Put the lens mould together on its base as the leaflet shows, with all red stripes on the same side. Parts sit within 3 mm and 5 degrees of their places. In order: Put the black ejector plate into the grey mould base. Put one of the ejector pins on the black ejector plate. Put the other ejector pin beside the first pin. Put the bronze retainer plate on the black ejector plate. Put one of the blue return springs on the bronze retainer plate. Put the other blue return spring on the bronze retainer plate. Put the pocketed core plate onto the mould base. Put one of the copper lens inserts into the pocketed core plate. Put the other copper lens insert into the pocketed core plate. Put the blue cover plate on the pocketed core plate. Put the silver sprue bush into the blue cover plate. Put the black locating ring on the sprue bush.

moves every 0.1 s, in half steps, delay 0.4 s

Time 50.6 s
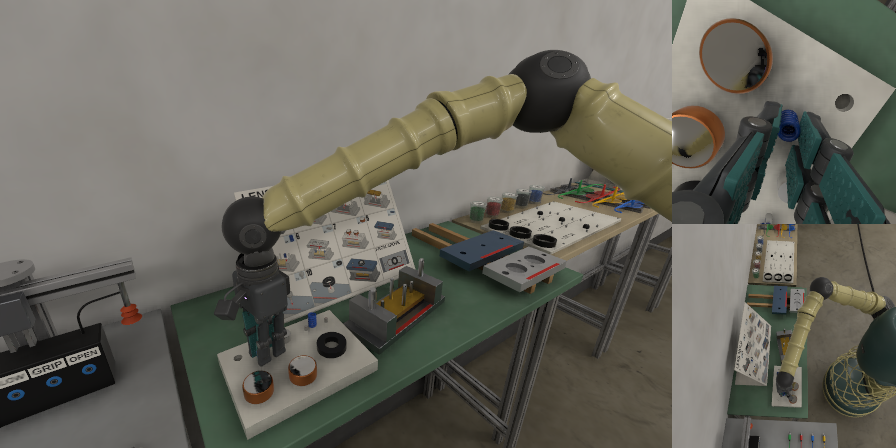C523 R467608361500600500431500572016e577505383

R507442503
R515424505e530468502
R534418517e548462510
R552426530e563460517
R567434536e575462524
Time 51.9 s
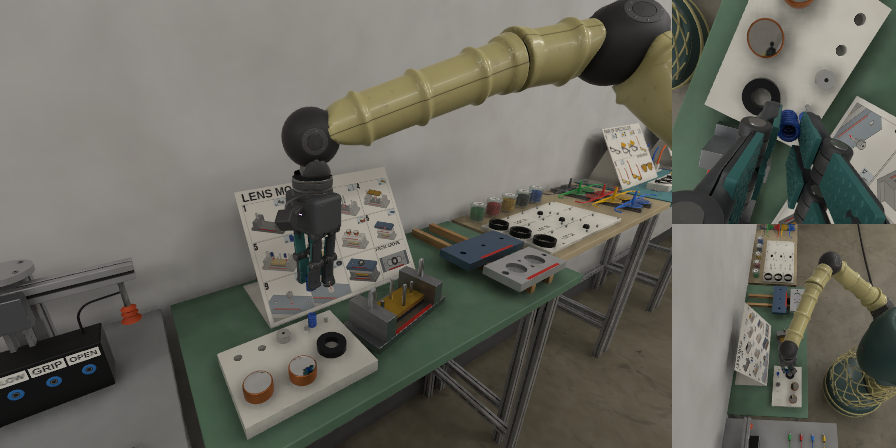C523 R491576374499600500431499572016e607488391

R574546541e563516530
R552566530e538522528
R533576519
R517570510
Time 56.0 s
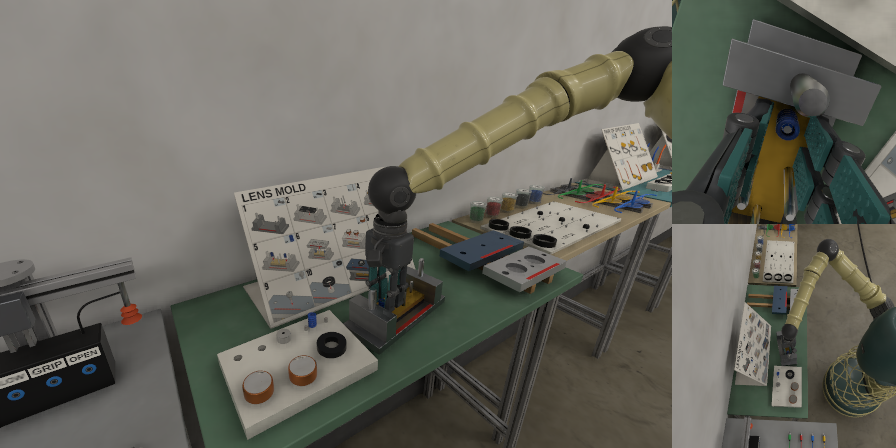C523 R523602393500600500431500572029e633495406

R452438461e462478472
R431486449e428492475
R415522451e407506478
R407534463e400520479
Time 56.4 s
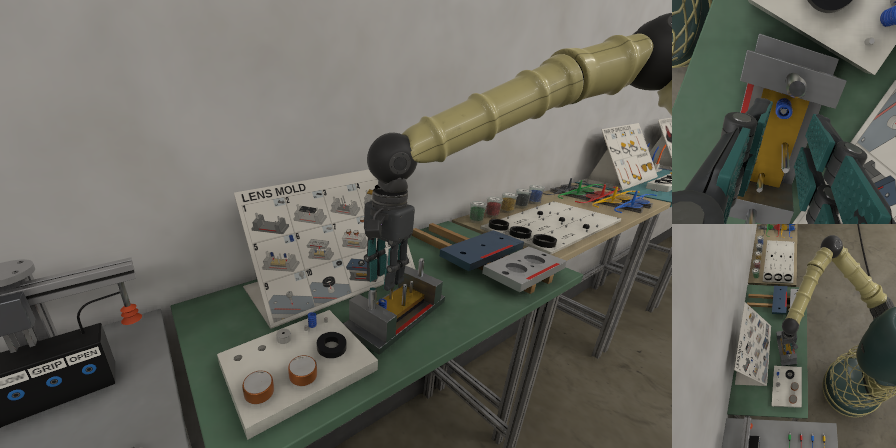C523 R520584390499600500431499572032e635489402

R406534480e404530484
R408534496e412536487
R419534505e423536490
R436536507e440534493
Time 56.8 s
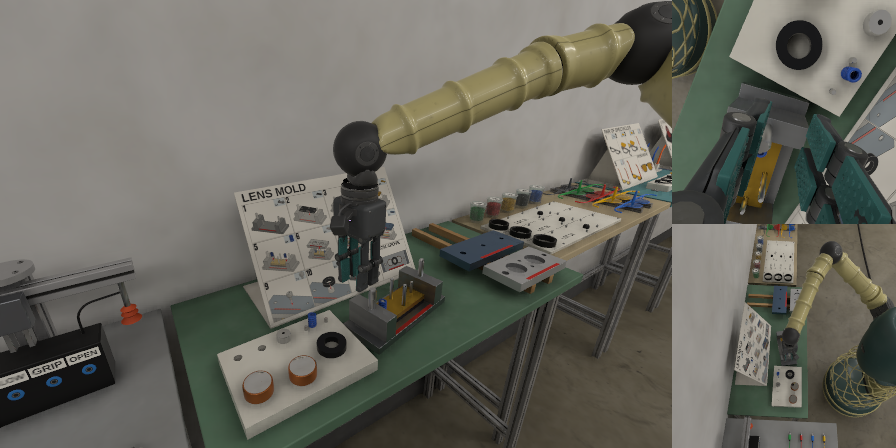C523 R503585380500600500431500572032e616490397

R458532505e460526497
R478526505
R492518503
hold
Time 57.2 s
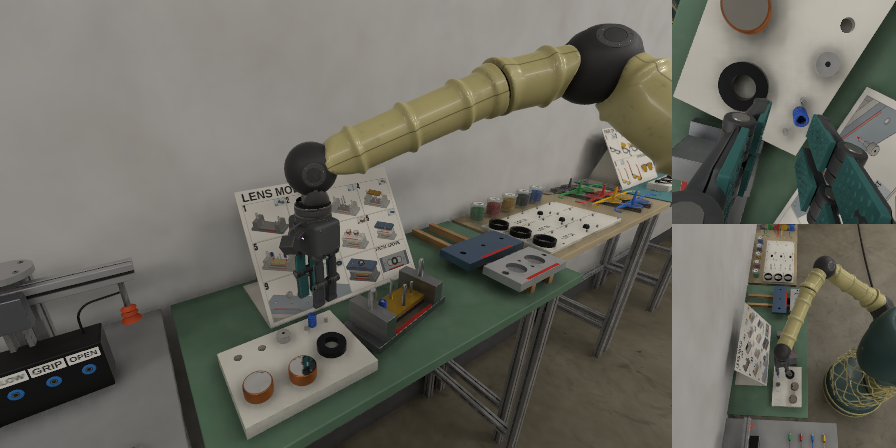C523 R487592380501600500431501572032e602496394

hold
hold
hold
R500516500
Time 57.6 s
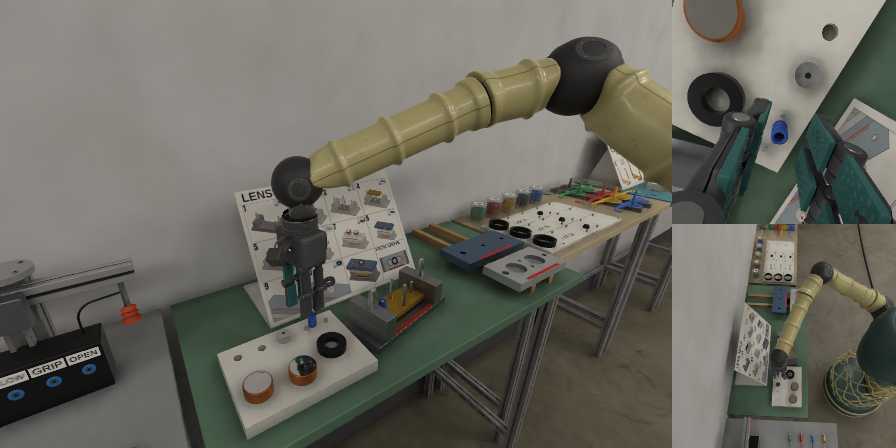C523 R482597381500600500431500572032e596500394

R498532499
R498540499
R498538499
R501530498
R501520498e495512506
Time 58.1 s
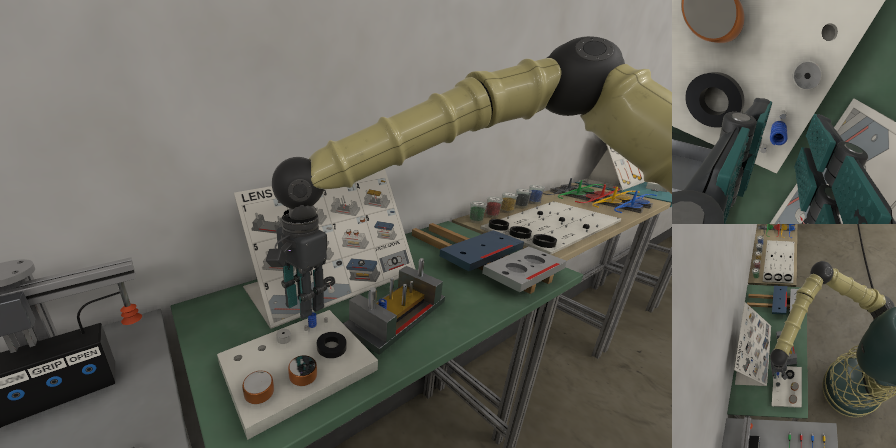C523 R482599381500600500431500572032e595501394

R500510500
hold
hold
R501498498500500500475
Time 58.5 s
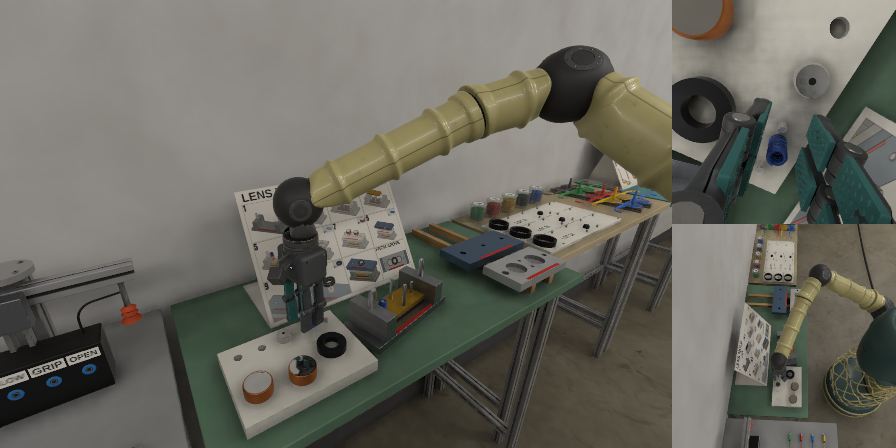C523 R482607381500600500431500572032e593504395

hold
hold
hold
hold
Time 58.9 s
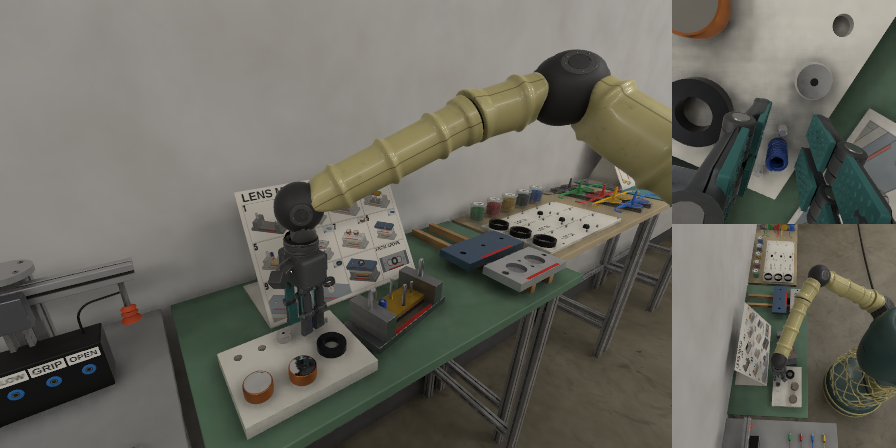C523 R482607381500600500431500572032e593504396

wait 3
R500484500
R500466500
R508442501
R521426507e534470498
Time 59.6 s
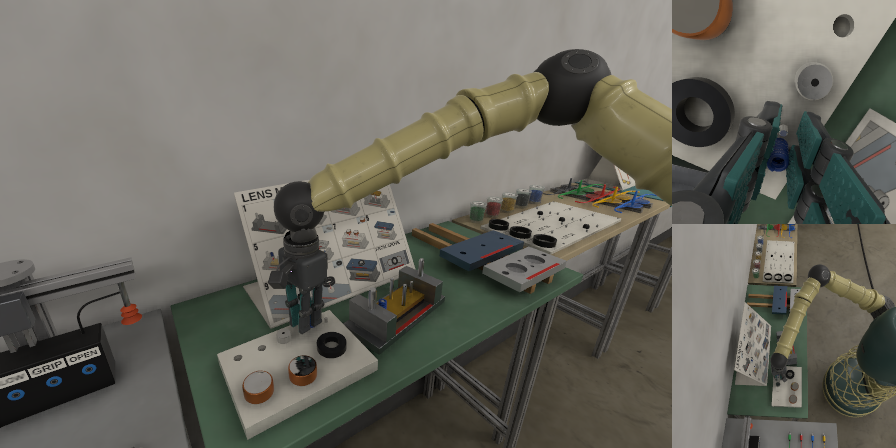C523 R482607381500600500431500572016e593504396

R544428519e557468510
R569444531e575470518
R584462537e586474523
R590478540e589482526
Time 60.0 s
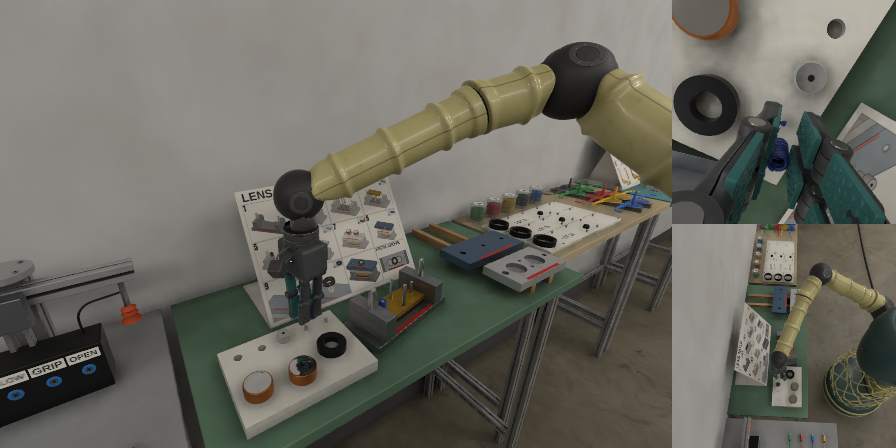C523 R483600381500600500431500572016e596500395

R591488541e589488526
R593496541e590492525
R595502542e591498523
R595508542e589502522
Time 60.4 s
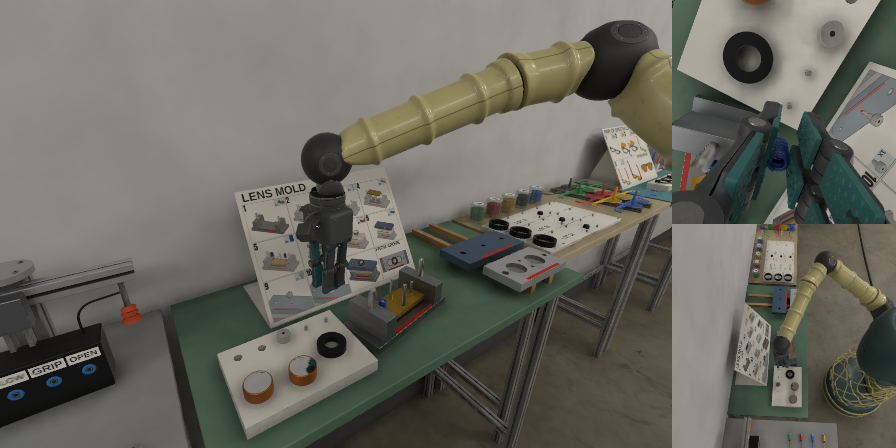C523 R499587388499600500431499572016e617493399

R588514539e583506519
R579520535e571510518
R560530527e552514516
R541534521
